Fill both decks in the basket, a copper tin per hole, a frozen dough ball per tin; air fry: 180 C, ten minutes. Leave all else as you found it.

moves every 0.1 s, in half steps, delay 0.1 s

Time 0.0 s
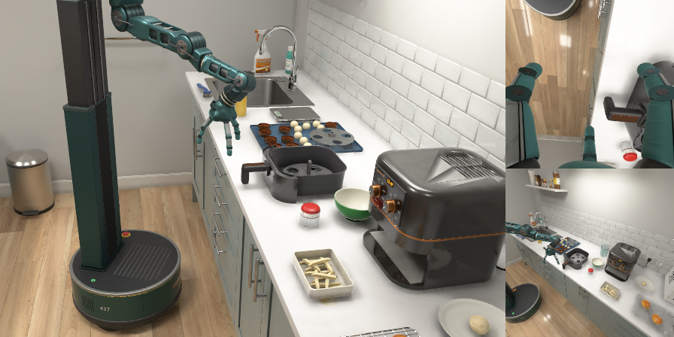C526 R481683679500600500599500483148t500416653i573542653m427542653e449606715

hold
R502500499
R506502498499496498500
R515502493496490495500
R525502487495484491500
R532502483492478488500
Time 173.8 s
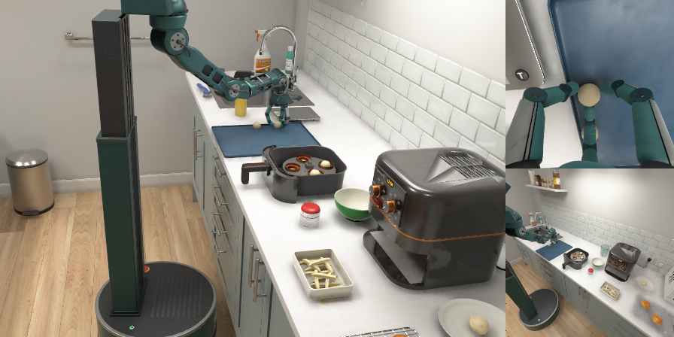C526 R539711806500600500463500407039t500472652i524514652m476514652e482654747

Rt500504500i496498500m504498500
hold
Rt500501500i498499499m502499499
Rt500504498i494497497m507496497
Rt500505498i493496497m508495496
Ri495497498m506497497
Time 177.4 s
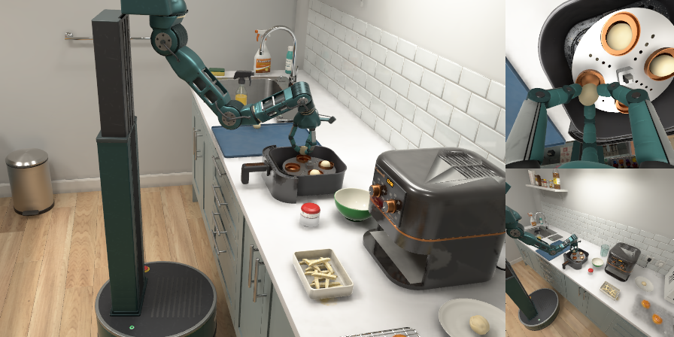C526 R557692690500600500446500416026t500478651i518510651m482511651e489661690

Ri493494497m507494497
Ri493494496m507494496
R500502500i494495497m507495497
R502510499t500505498i495495497m506495497
R502518499i495495497m505495497
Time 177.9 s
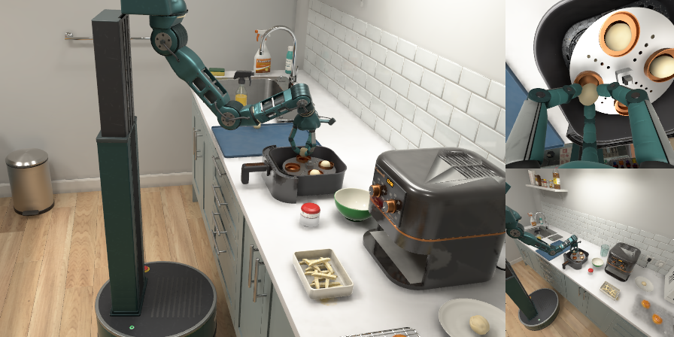C526 R557693690500600500446500416026t500478651i518510651m482511652e488661690

R503520501i495495497m505495497
R501518502t500504498i495495497m505495497
R500512500t500505498i495495497m505495497
Ri495495497m506495497
Rt500506498i494494497m507494497
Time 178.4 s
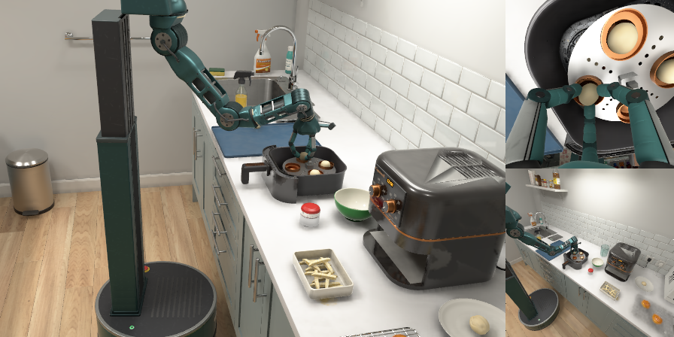C526 R557697690500600500446500416026t500478651i518510651m482511651e487662691

Ri494494497m507494497
Rt500505498i495495498m505496498
Rt500501499i498498499m502499499
Rt500499500i501500500m499500500
Rt500498500i501501500m499501500
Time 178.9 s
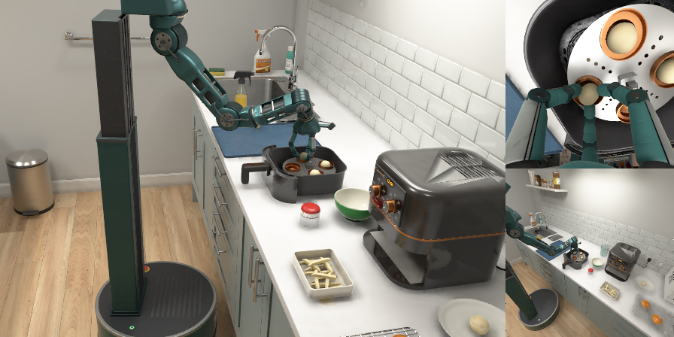C526 R557697690500600500446500416028t500477651i519511651m481511652e487662691

Rt500498500i502501500m498501500
Rt500497500i502501500m498501500
Rm498501500
Rm498501500
Ri502501500
Rm498501500
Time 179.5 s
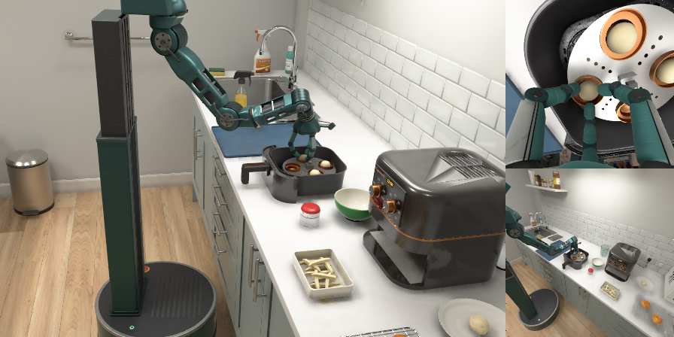C526 R557697690500600500446500416032t500475651i520512651m479512651e487662691

R501496502t500498500m498501500
R498474507i502501500
R494452519
R481448549500498500500t500500501i502501501m498501501
R468458580t500499501
R462474599501496502500i502501501
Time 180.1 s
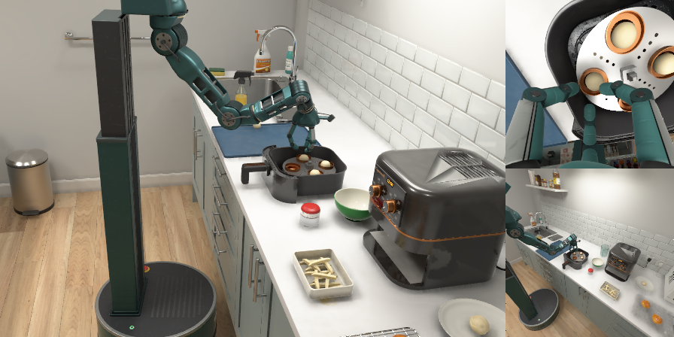C526 R554688697501600500447500415036t500473652i523513651m477513652e488663695

R459486604501496502500i501501501
R458494607500496500500
R457498605500496500500
R459500604501496502500
R459500604501496502500
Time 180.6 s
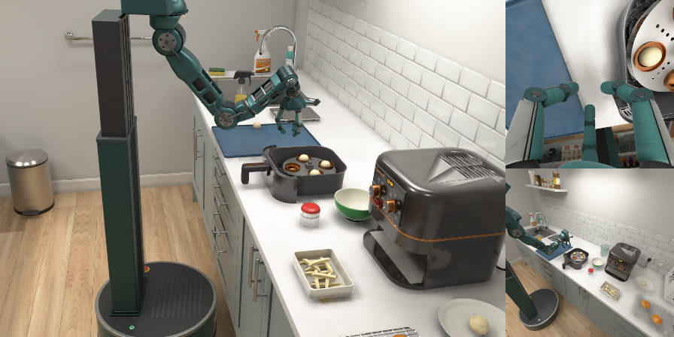C526 R544685725500600500450500414039t500472652i524514652m476514652e482668709

R459500604500496500500
R459500604502496499500
R459500604502496499500
R459502604501496502500
R459504604500496500500
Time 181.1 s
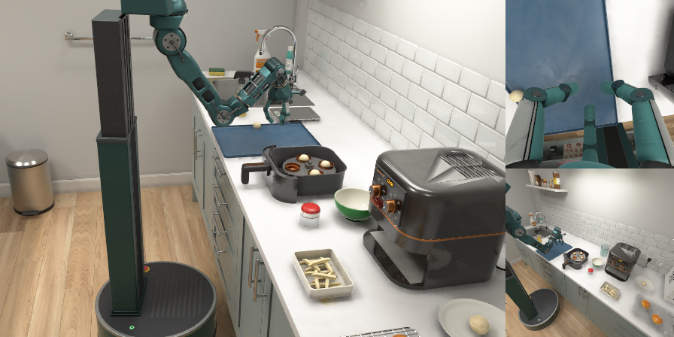C526 R533685753500600500453500412039t500472652i524514652m476514652e476670722

R459506604502496499500
R459512604502496499500
R459514603500496500500
R460520600500496500500
R462530599502496499500
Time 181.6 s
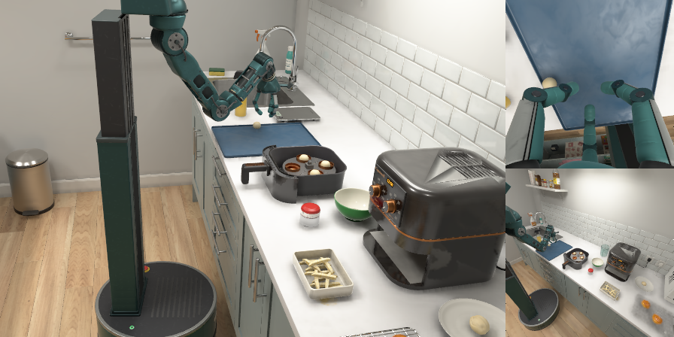C526 R522688781500600499456499410039t500472652i524514652m476514652e471669735

R462544593502496499500
R467556583
R479560556502498499500
R489554529
R496534508
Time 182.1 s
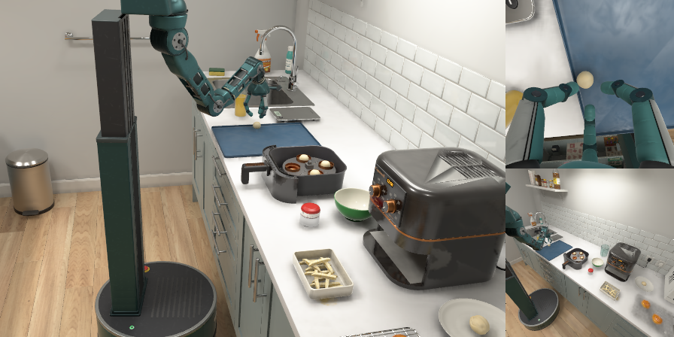C526 R514699801500600500458500409039t500472652i524514652m476514652e466669741

hold
hold
R500500500500500500500
R500500500
R503502501
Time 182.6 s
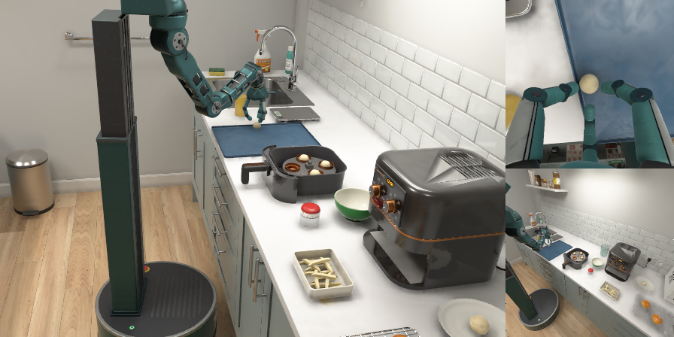C526 R514704802500600500458500409039t500472652i524514652m476514652e464669740

R506512500
R508526499
R506534500
R503530501
R500518500
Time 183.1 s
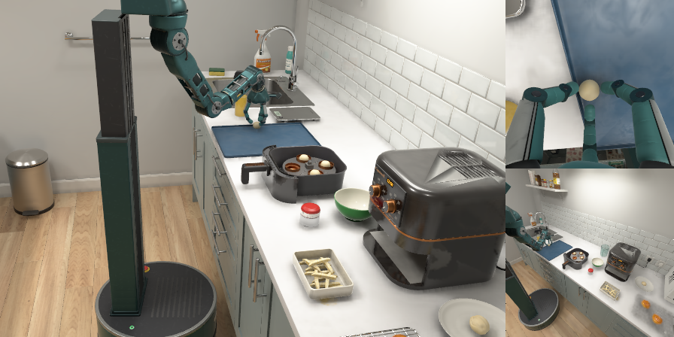C526 R515709802500600500458500409039t500472652i524514652m476514652e464670740

hold
hold
R500500500
Rt500502500i498499500m502499500
Rt500504500i496498500m504498500
hold
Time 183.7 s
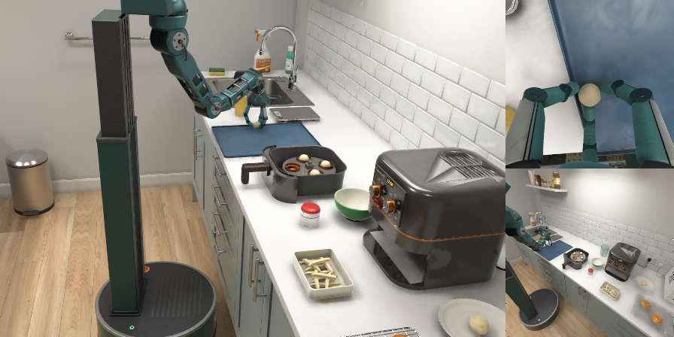C526 R515711802500600500458500409036t500474652i523513652m478513652e464670739

Rt500501500i498499500m501499500
Rt500504499i494497498m506497498
Rt500508497i489494495m511494495
Rt500510496i487492493m513492493
Ri488493494m512493494
hold
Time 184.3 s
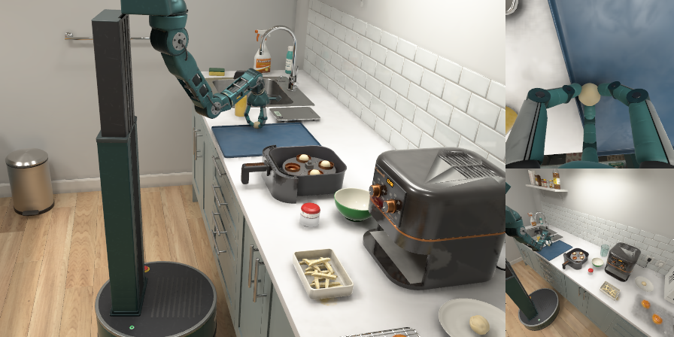C526 R515711802500600500458500409028t500477651i519511651m481511651e464670739

hold
R500494500
R501470497
R503442491
R507424466500504500500
R514420441501506502500
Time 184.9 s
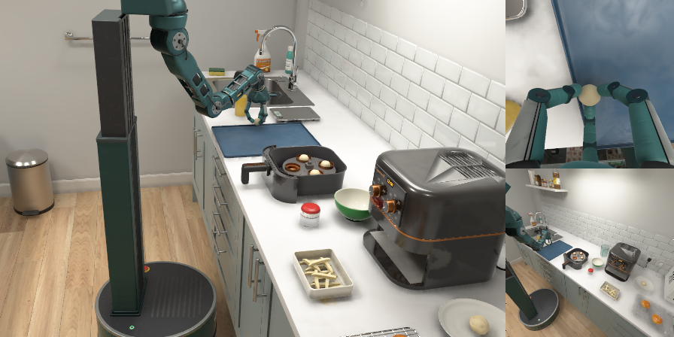C526 R516703801501600500458500409026t500478651i518511651m482510651e466669740

R518432416501508502500
R524446401498510501500
R525462392498512501500
R526472390498512501500
R526482388498512501500
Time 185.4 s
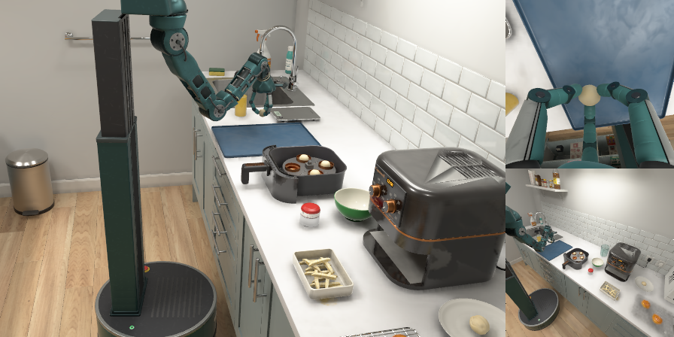C526 R520688779501600501451501413026t500478651i518511651m482510651e469671732

R526486388498512501500
R525490386499512503500
R527492385498512501500
R527496387498514501500
R527498387498514501500
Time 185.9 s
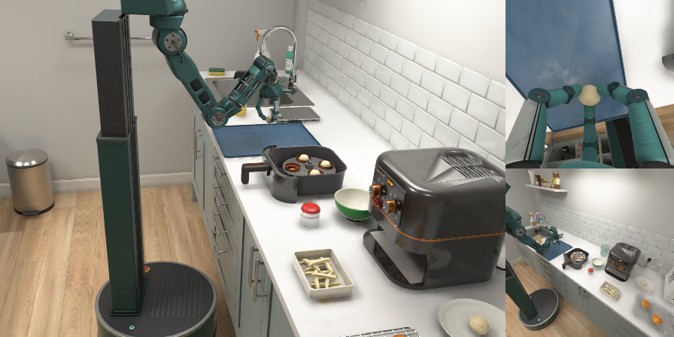C526 R528684746500600500441500419026t500478651i518511651m482510651e473673716

R526500388500512500500
R526500388500512500500
R527500387498512501500
R527500387498512501500
R527500387498512501500
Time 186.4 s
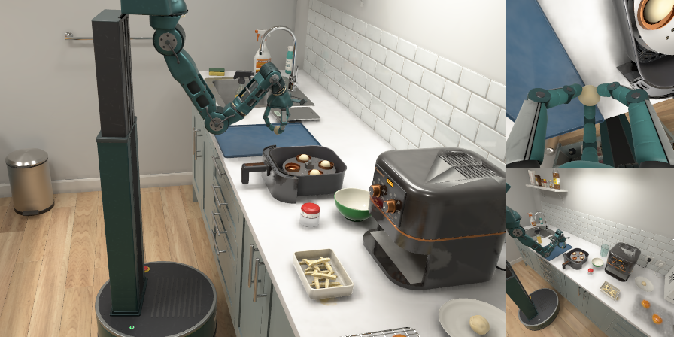C526 R535684716500600500432500427026t500478651i518510651m482510651e476672703

R526500388500512500500
R526502388499512498500
R526504388499512498500i491493496m509494496
R526512388498512501500
R526520394498512501500
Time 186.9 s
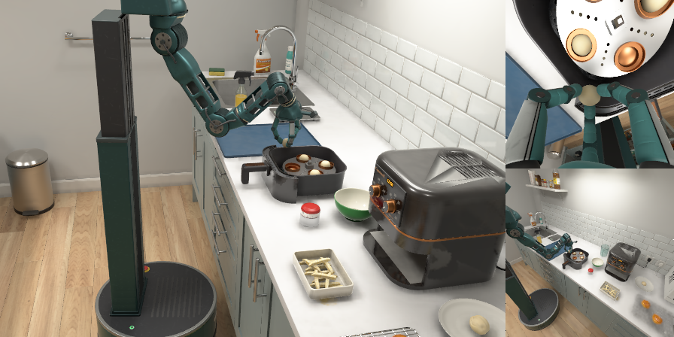C526 R541685686500600501424500435026t500478651i518510651m482510651e479668689

R519530420499510498500
R512534447499506498500
R504524475i491493496m509494496
Ri491494496m508494496
Ri492494496m508494496
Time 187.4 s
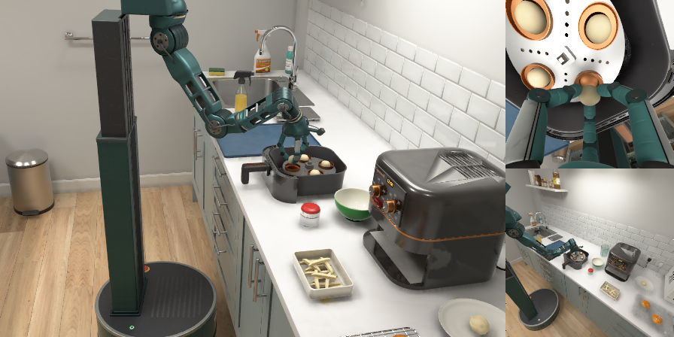C526 R545692670500600501420500440026t500478651i518510651m482510651e479667683

Rt500507497i492494496m508494496
Rt500506497i492494496m507494496
Ri493494496m507495496
R500506500t500506498i493494496m507495497
R502516499t500507497i492493495m508494496
